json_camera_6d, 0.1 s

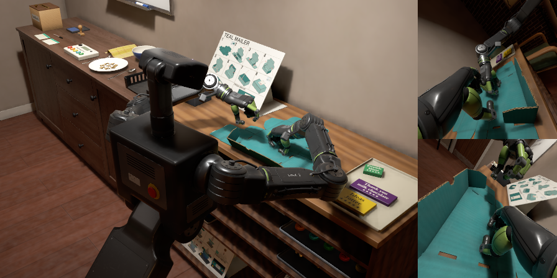R 258 43 1672, -10 76 65, -59 -57 57, 12, tips 17 28 104, 18 65 108, 6 43 75, -9 40 66, -21 39 60. L 158 -59 1663, 43 87 23, -71 17 68, 26, tips 16 -18 107, 16 -74 108, 6 -43 75, -10 -40 66, -21 -39 59. Base. Camera 878, -1 -87 -50
{"right": {"position": [0.258, 0.043, 1.672], "rotation": [-0.800, 0.323, -0.505, -0.590, -0.571, 0.571], "gripper": 0.012, "thumb": [0.017, 0.028, 0.104], "index": [0.018, 0.065, 0.108], "middle": [0.006, 0.043, 0.075], "ring": [-0.009, 0.040, 0.066], "little": [-0.021, 0.039, 0.060]}, "left": {"position": [0.158, -0.059, 1.663], "rotation": [-0.551, 0.461, -0.696, -0.714, 0.172, 0.679], "gripper": 0.026, "thumb": [0.016, -0.018, 0.107], "index": [0.016, -0.074, 0.108], "middle": [0.006, -0.043, 0.075], "ring": [-0.010, -0.040, 0.066], "little": [-0.021, -0.039, 0.059]}, "base": [0.000, 0.000, 0.000]}

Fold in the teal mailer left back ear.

{"right": {"position": [0.257, 0.065, 1.680], "rotation": [-0.800, 0.309, -0.515, -0.586, -0.590, 0.555], "gripper": 0.018, "thumb": [0.021, 0.020, 0.106], "index": [0.018, 0.065, 0.108], "middle": [0.006, 0.043, 0.075], "ring": [-0.009, 0.040, 0.066], "little": [-0.021, 0.039, 0.060]}, "left": {"position": [0.162, -0.069, 1.705], "rotation": [-0.473, 0.541, -0.695, -0.778, 0.114, 0.618], "gripper": 0.013, "thumb": [0.017, -0.025, 0.106], "index": [0.017, -0.067, 0.107], "middle": [0.006, -0.043, 0.075], "ring": [-0.010, -0.040, 0.065], "little": [-0.021, -0.039, 0.059]}, "base": [0.000, 0.000, 0.000]}
